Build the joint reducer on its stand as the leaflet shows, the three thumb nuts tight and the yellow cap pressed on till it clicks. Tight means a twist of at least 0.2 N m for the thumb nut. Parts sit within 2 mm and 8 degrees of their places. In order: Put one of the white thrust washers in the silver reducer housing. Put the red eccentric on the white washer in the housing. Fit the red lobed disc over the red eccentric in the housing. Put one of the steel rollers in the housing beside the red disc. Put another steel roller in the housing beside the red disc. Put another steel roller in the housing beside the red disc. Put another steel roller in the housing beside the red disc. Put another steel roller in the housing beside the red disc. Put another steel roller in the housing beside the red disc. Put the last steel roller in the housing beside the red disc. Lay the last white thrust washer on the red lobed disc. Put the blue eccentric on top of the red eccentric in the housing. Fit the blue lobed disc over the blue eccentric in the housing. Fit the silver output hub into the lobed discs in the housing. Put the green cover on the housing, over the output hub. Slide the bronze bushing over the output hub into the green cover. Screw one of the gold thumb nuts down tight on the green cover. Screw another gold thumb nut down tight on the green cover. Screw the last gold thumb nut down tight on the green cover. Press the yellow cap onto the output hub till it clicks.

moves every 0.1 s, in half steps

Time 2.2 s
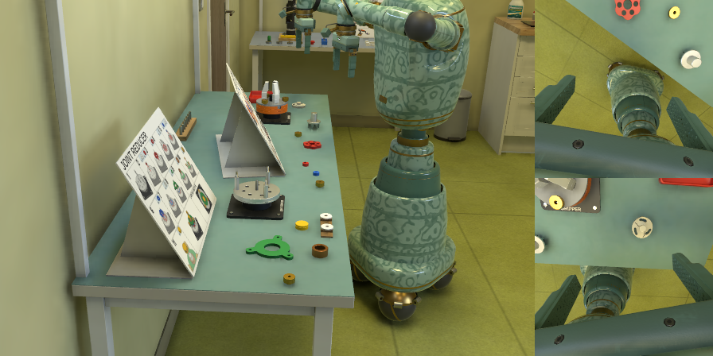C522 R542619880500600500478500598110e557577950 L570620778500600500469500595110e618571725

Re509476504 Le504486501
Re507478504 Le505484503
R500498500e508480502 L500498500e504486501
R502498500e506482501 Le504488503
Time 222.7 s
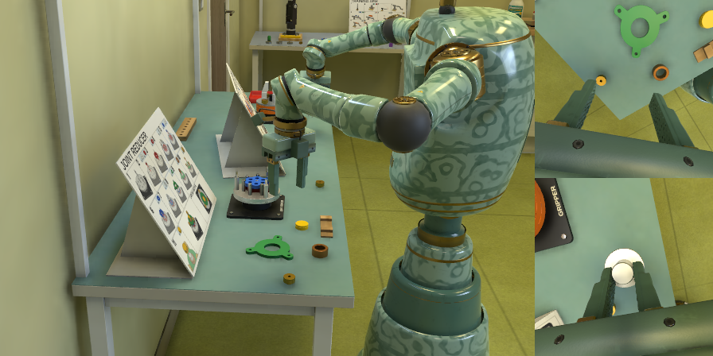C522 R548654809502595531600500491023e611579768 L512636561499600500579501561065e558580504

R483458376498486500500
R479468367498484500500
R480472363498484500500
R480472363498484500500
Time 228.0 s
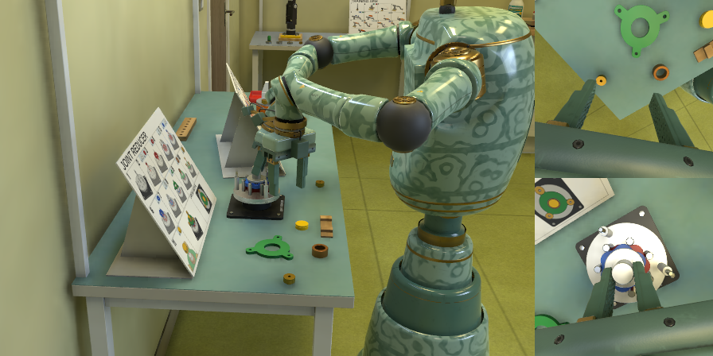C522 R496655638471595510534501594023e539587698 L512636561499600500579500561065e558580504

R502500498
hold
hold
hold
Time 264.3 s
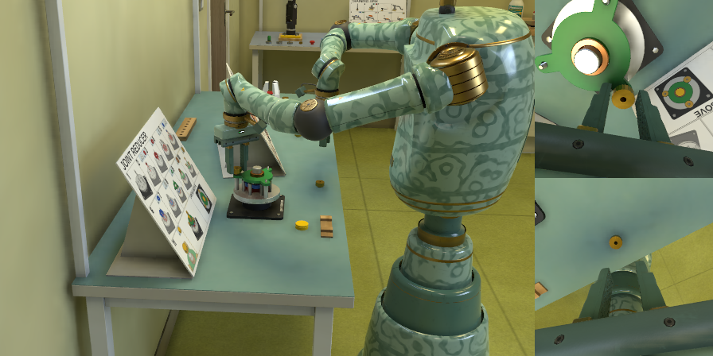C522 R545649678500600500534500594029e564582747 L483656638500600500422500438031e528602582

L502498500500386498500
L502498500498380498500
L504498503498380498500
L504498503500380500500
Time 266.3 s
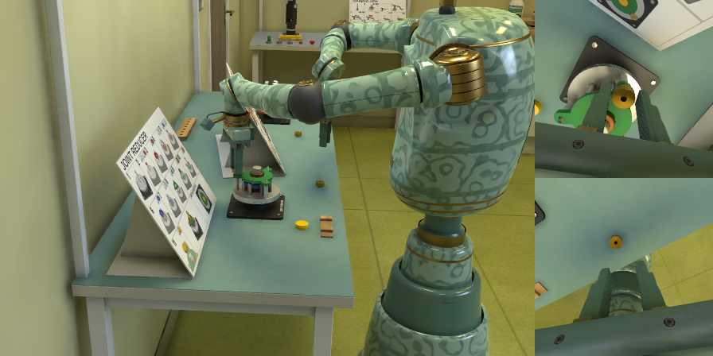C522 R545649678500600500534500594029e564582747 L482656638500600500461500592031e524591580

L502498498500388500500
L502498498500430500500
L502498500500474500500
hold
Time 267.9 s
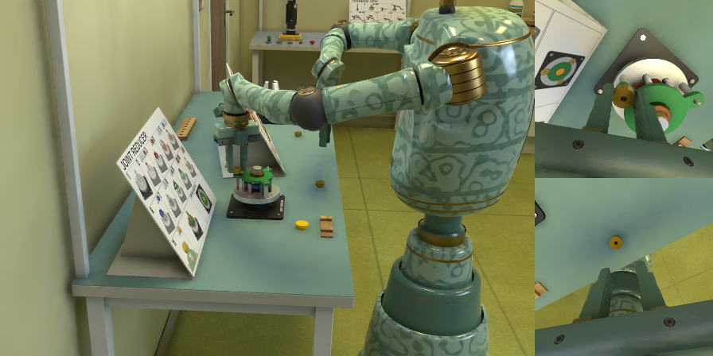C522 R545649678500600500534500594029e564582747 L482656639500600500597500525025e526595580

L504500501500622502500
L504500501502620502500
L504500499502622502500
L504500499500620502500
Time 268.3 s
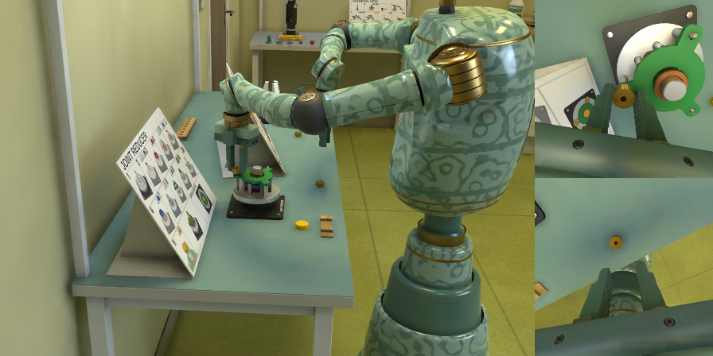C522 R545649678500600500534500594029e564582747 L483656639500600501581500441025e526598581

L504500499500620502500
L502500498500620500500
L502500498502620500500
L502500498502622500500
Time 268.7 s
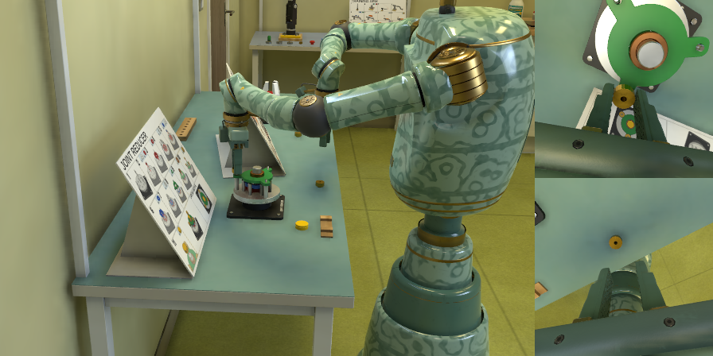C522 R545649678500600500534500594029e564582747 L483656639501600500505500400025e527600581

L502500498502622500500
L502500498502622502500e498504498
L500500498502620502500
L500500498500620500500
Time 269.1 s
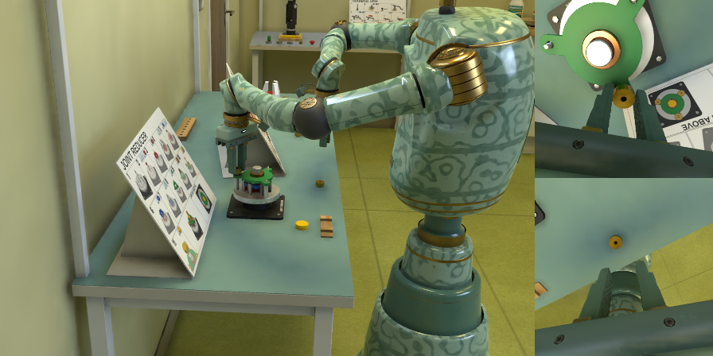C522 R545649678500600500534500594029e564582747 L483656638500600500425500434025e527601581

L500500498500612500500
L500500498500570500500
L500500498500526500500
hold
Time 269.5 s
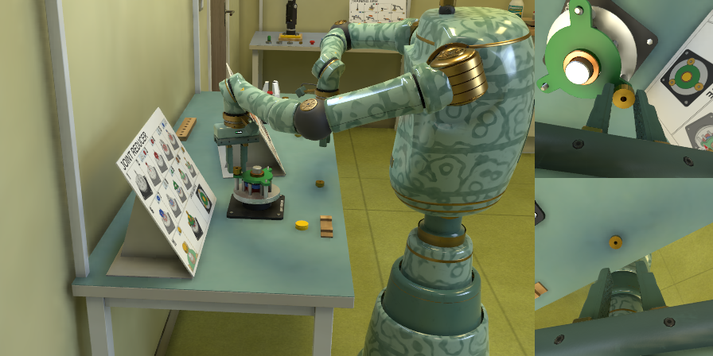C522 R545649678500600500534500594029e564582747 L483656638501600500404500471025e528602582

hold
L502500498500460500510
L502500498500420500506
L502500500500396500500
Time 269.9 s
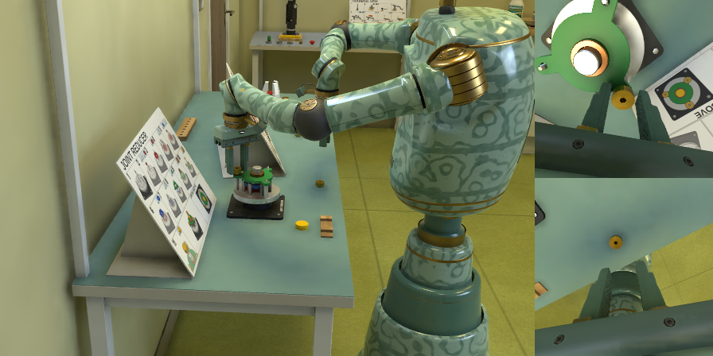C522 R545649678500600500534500594029e564582747 L483656638500600500422500437031e528602582

L502498502500386500500
L502498502500382500500
L502498502500380498500
L502498500500378498500e495486497
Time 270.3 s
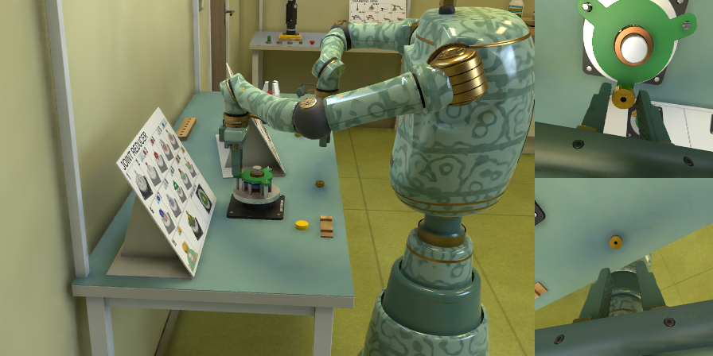C522 R545649678500600500534500594029e564582747 L483656638500600501498501400031e527601581

L502498500498378498500
L502498500498380498500
L500500502500378500500
L500500500500380500500
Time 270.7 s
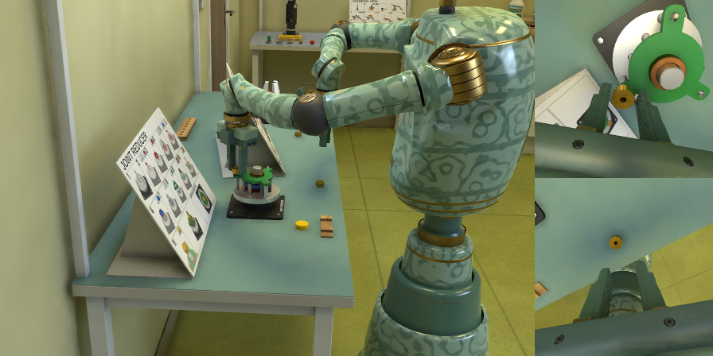C522 R545649678500600500534500594029e564582747 L483656639500600501577501436031e527598581

L500498500500378498500
L500498500500380498500
L500500500498378498500
L500500500498380498500
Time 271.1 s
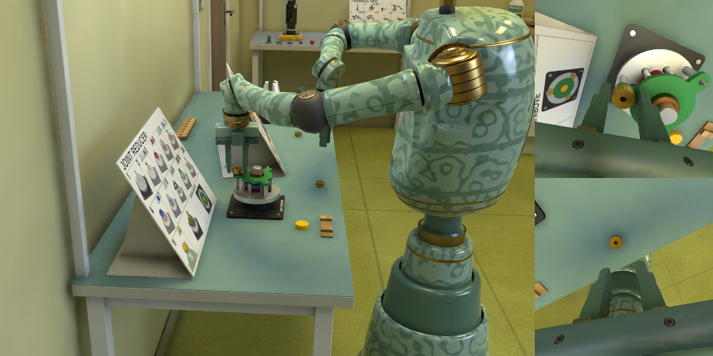C522 R545649678500600500534500594029e564582747 L483656639500600500598500519031e526597581

L500498500500380500500
L500498500500380500500e495484497
L500498498500378498500
L498498498500378498500
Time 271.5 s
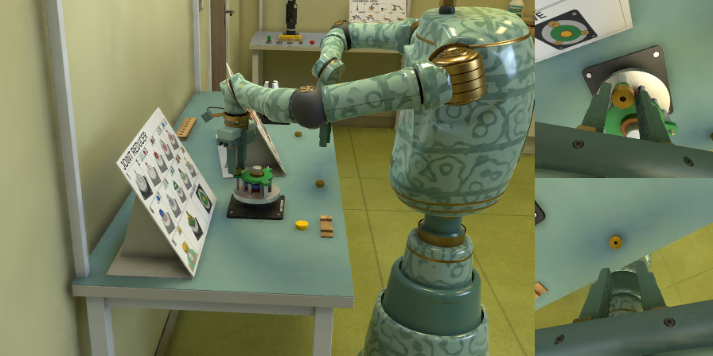C522 R545649678500600500534500594029e564582747 L482656639500600500547500588031e525594580

L500500498500380498500
L500498498500380500500
L502498498498380498500
L502498498500380498500
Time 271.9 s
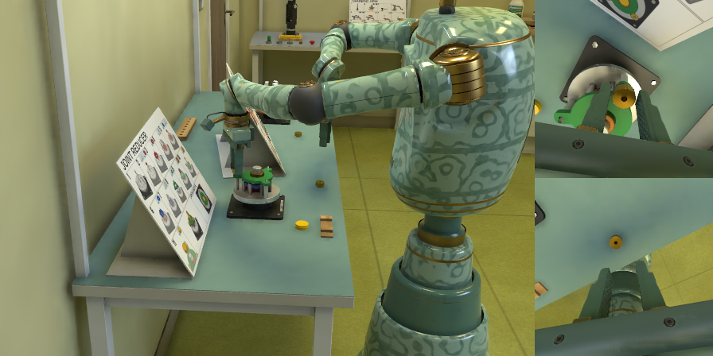C522 R545649678500600500534500594029e564582747 L482656638500600499461500592031e525592580

L502500498500388500500
L500500498500430500500
L500500498500474500500
L502498500
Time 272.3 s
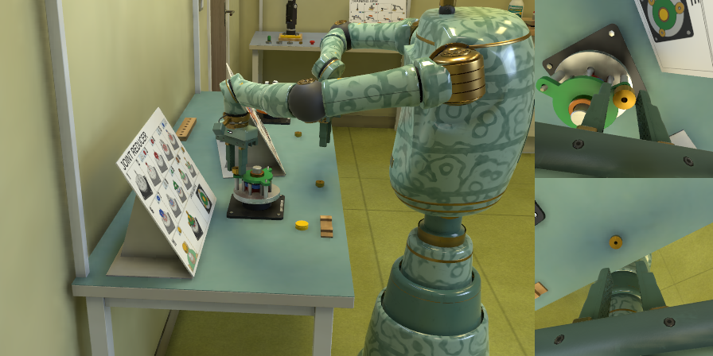C522 R545649678500600500534500594029e564582747 L482656638500600500426500567031e524591580

hold
hold
L500500500500540500469
L500500500500580500500
L500500500500604500500
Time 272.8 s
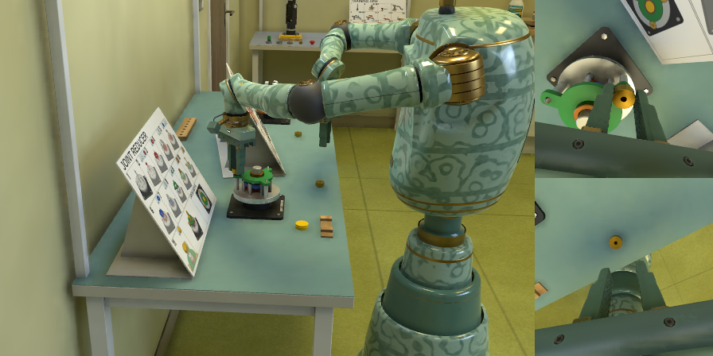C522 R545649678500600500534500594029e564582747 L482656638500600500448500586025e524592580

L502500500500614500500e502506500
L502498500500620502500
L502498500502620502500
L502498500502620500500
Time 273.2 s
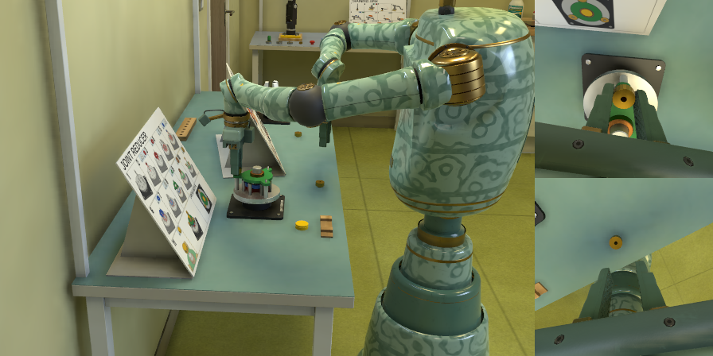C522 R545649678500600500534500594029e564583747 L482656638499600500531500595025e525594580

L502498500500622500500
L502498500500622500500
L502498500502622500500
L502498500502622502500
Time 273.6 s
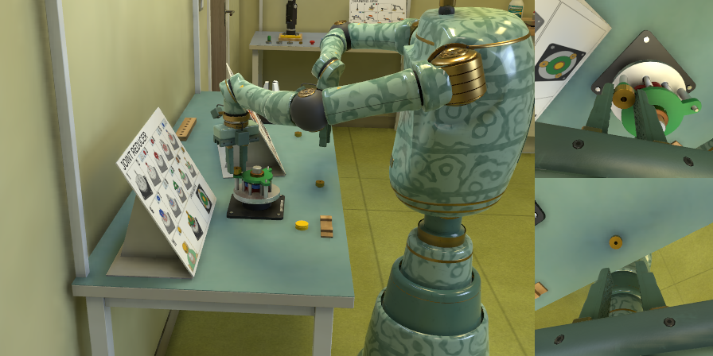C522 R545649678500600500534500594029e564582747 L482656639500600500594500535025e526596581

L504498501502618502500
L504498501500620502500
L504498501500622502500e502502502
L502498498502622502500
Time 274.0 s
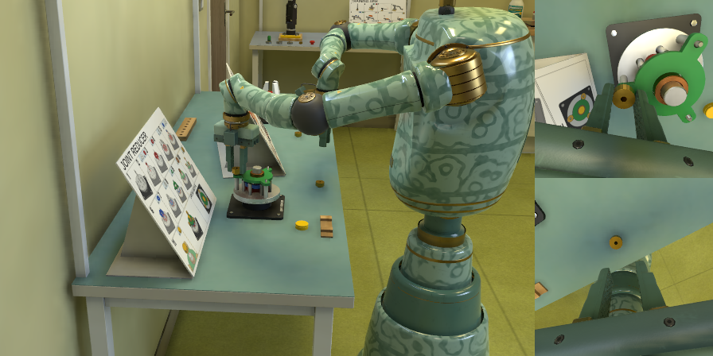C522 R545649678500600500534500594029e564582747 L483656639500600500587500450025e526598581

L502498498502620502500
L502498498502620502500
L502498498502620502500
L502498498502622502500
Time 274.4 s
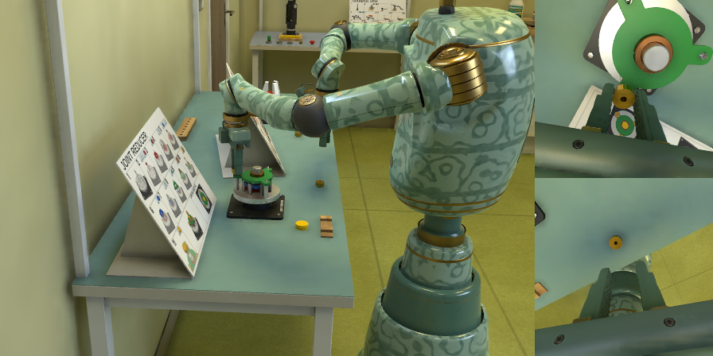C522 R545649678500600500534500594029e564582747 L483656639501600500516500401025e527600581

L502498498502620502500
L500498498502620502500
L500498498500622500500
L500498498500620500500
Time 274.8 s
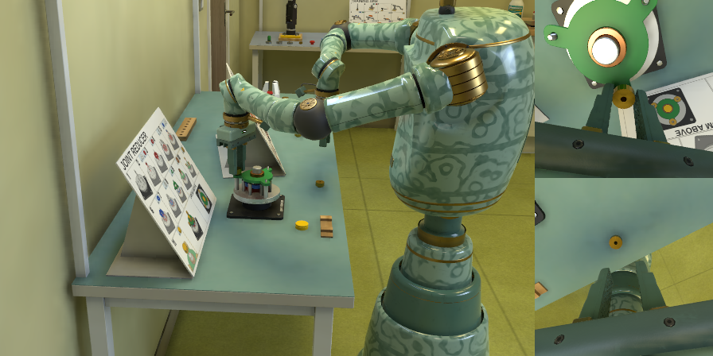C522 R545649678500600500534500594029e564582747 L483656638501600500433500426025e528602582

L500498498502612502500
L500498498502572502500
L500498498500528500500
hold
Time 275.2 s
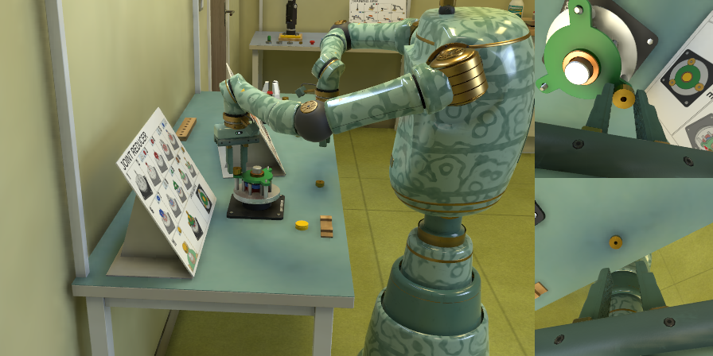C522 R545649678500600500534500594029e564582747 L483656638500600500404500471025e528603582

hold
hold
hold
L502498498500460500510
L502498500500420500506e495490497
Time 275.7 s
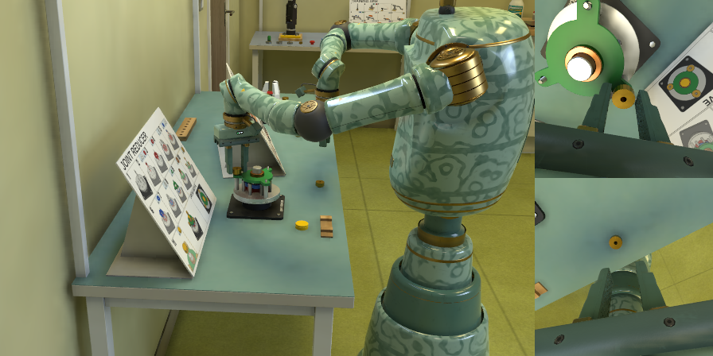C522 R545649678500600500534500594029e564582747 L483656638500600500412500453034e528603582

L502498500498394498500
L502498500498386498500
L504500503500382498500
L502500500500380500500
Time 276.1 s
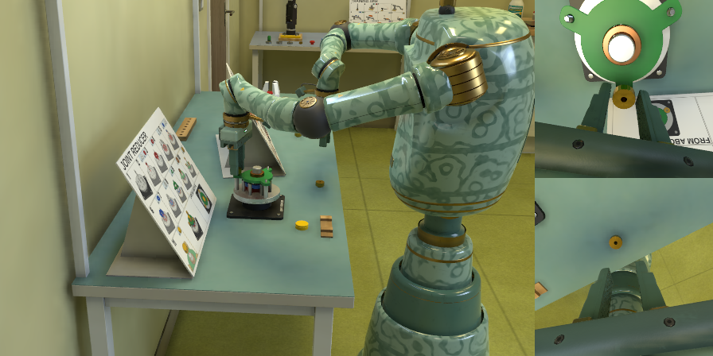C522 R545649678500600500534500594029e564582747 L483656638501600500477500403031e527601581

L502498500500378500500
L502498500500380500500
L502500502500380498500
L500500502498380498500
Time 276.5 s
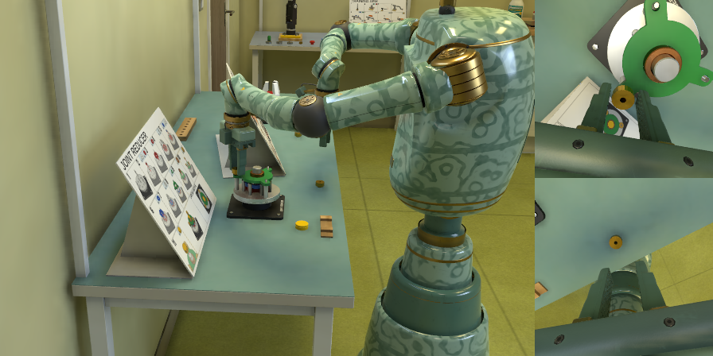C522 R545649678500600500534500594029e564582747 L483656639500600501561500420031e527600581

L500498500498380498500
L500498500500380500500e495484497
L500498500500380500500
L500498500500378498500
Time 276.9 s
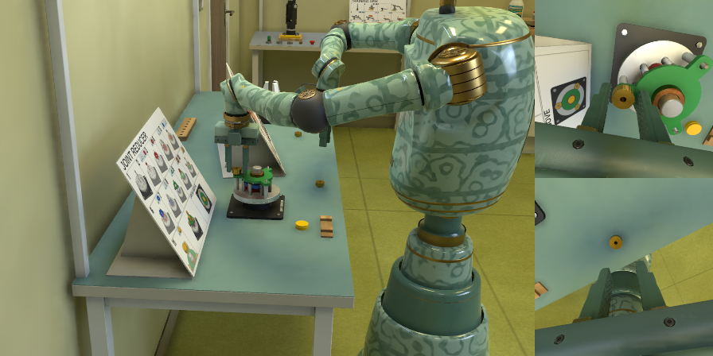C522 R545649678500600500534500594029e564582747 L483656639499600500600501497031e526597581

L500500500500380498500
L498500498500380498500
L500498498500380498500
L500498498498378498500
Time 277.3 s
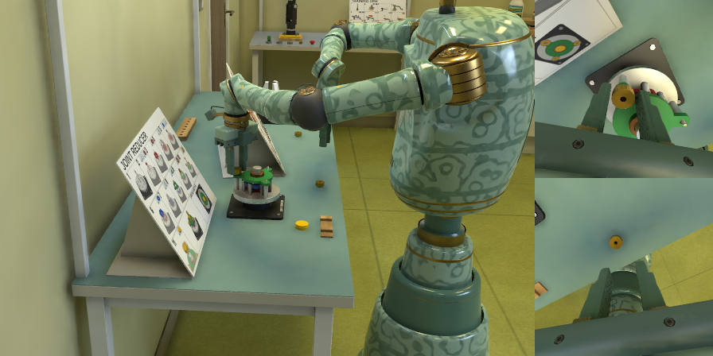C522 R545649678500600500534500594029e564582747 L482656639500600500566500575031e526595580

L500498498498378500500
L500500500500378500500
L500500498500380498500
L501498496500382498500e495482497
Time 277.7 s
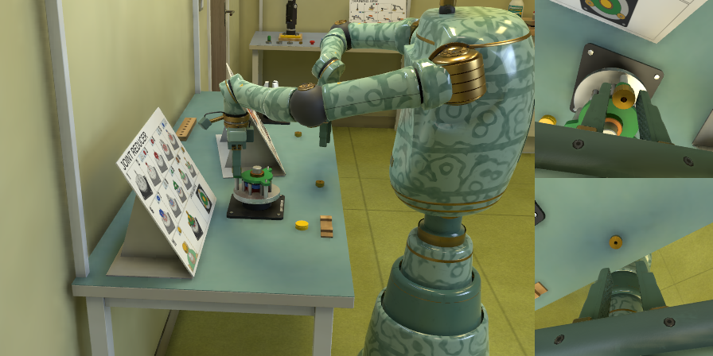C522 R545649678500600500534500594029e564582747 L482656638500600500482500598031e525593581

L502498498500382500500
L502498498500388500500
L502498498500430498500
L500498500500472500500
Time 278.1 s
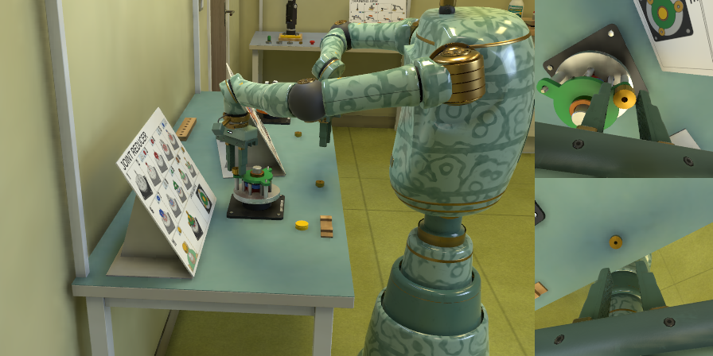C522 R545649678500600500534500594029e564582747 L482656638500600500427500568031e524590580

hold
hold
L502500500500540500469
L502500500500580500500
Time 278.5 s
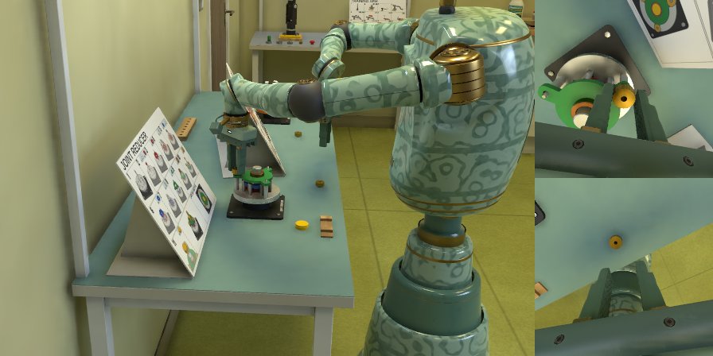C522 R545649678500600500534500594029e564582747 L482656638500600500441500580025e524591580

L500500500500600500500
L500500500500606500500
L500500500502610500500
L502500500502610502500
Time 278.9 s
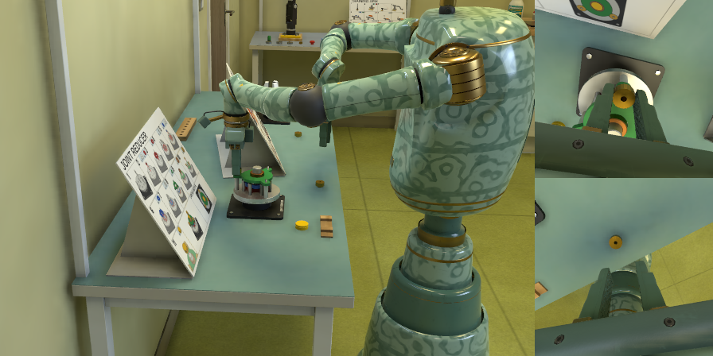C522 R545649678500600500534500594029e564582747 L482656638500600500515500599025e525593581

L502500502502610502500
L502500502500610500500
L502500502500610500500
L502500502502610500500
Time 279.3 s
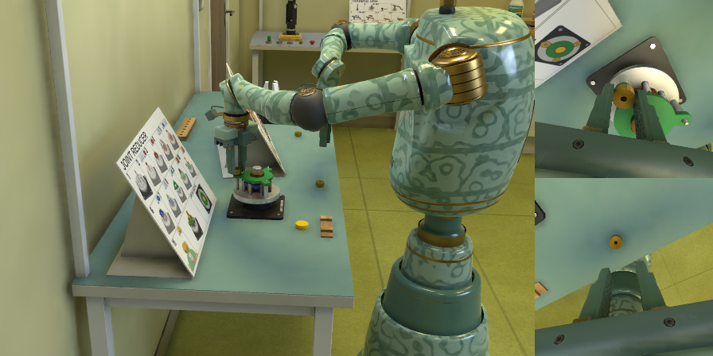C522 R545649678500600500534500594029e564582747 L482656639500600500582500557025e526596581

L502500500502610500500e500504498
L504500501502610502500
L504500501502612502500
L504500501500612500500
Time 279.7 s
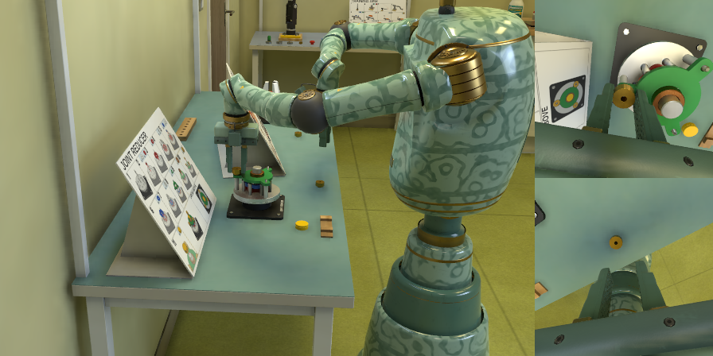C522 R545649678500600500534500594029e564582747 L483656639500600500598500480025e526597580

L504500501500610500500
L504500501502610500500
L504500501502610502500
L504500501502610502500
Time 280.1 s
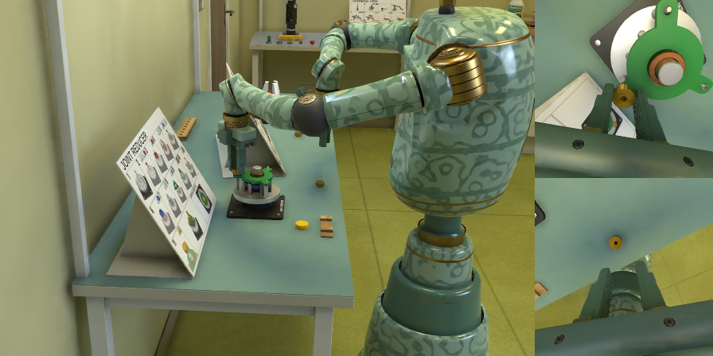C522 R545649678500600500534500594029e564582747 L483656639500600500554500416025e527599581

L504500501502612502500
L504500499502612500500
L502500498502610500500
L502500498502610500500
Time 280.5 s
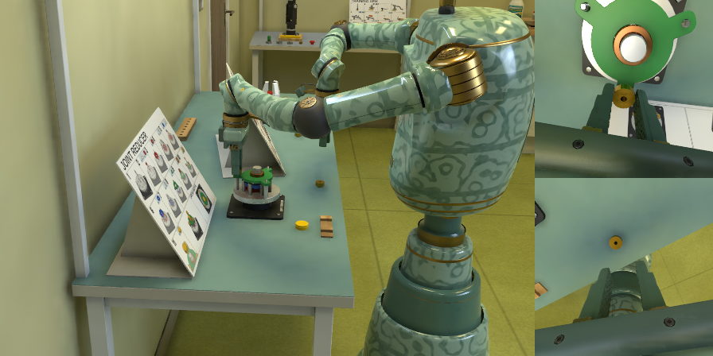C522 R545649678500600500534500594029e564582747 L483656638501600500474500403025e527601582

L502500498502610500500
L502500498502602500500e500500498
L502500498502566500500
L502498498502524500500
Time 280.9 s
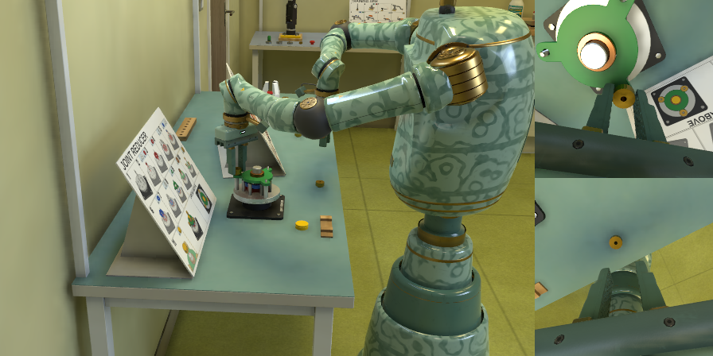C522 R545649678500600500534500594029e564582747 L483656638500600500425500433025e528601582

hold
hold
L502498498500516500500
L502498500500532500500
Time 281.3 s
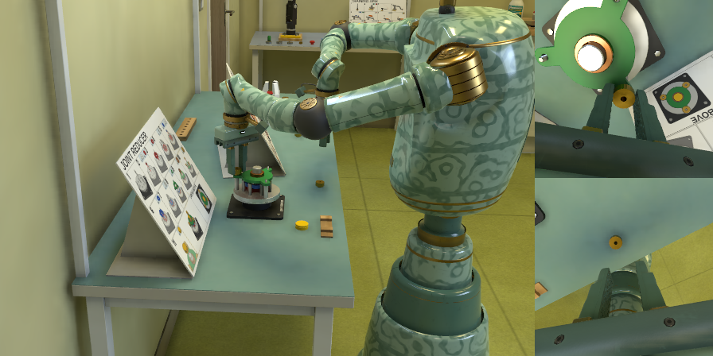C522 R545649678500600500534500594029e564582747 L483656638500600500420500440025e528601582

L502498500500538500500
L502498500500536500500
L502498500500524500500
hold
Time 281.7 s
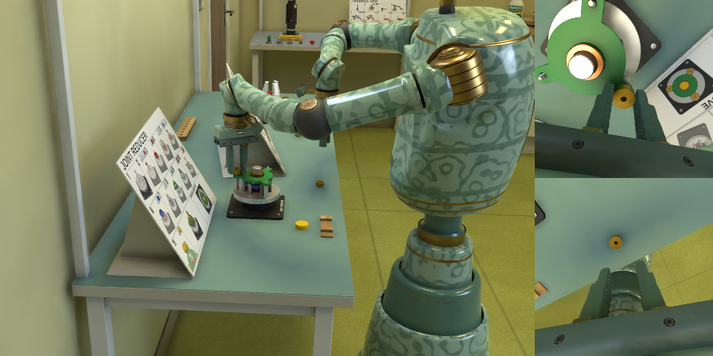C522 R545649678500600500534500594029e564582747 L483656638500600499410500457025e528602582

hold
L502498500500502500510
L502498500500502500506
hold
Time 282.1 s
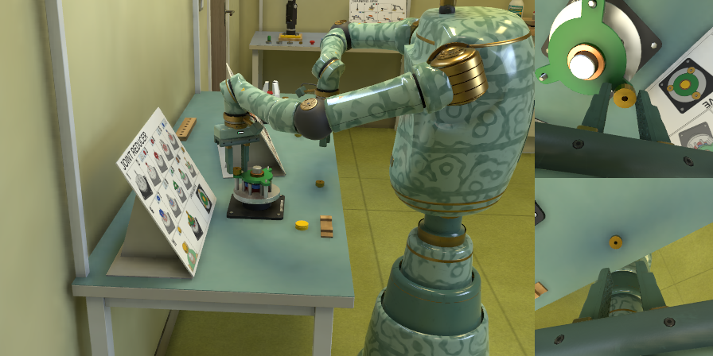C522 R545649678500600500534500594029e564582747 L483656639500600499409500458031e528602582

L500500498
hold
hold
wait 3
R498518498500496500510 L500476498500498500500
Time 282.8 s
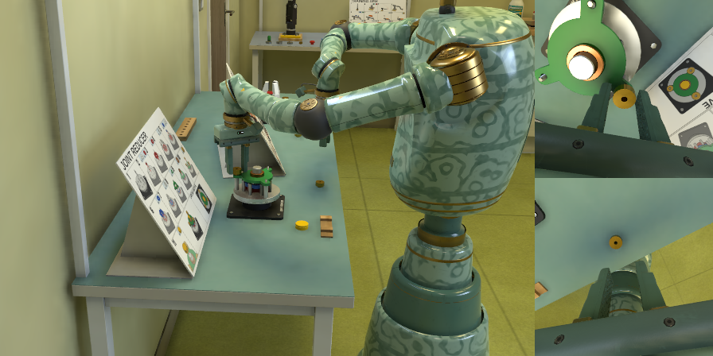C522 R545649678500600500534500594029e564582747 L483656638500600499409500458031e528602582

R497538495500492500500 L505454495500492500500
R494562491500488500500 L513454484500474500500
R492578490500486500500 L525470470500452498500
R494578491500486500500 L537484452500426498500
